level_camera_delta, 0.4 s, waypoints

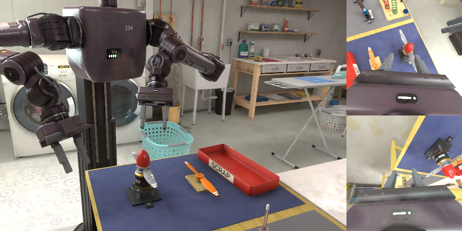R -240 352 645, 45 84 -31, 62 -5 78, 42. L -52 296 802, -3 77 -64, -100 0 5, 58. Camera 1366, 1 31 95, 100 -3 0

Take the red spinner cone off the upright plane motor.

R502529500498494506500 L475533436509488499500
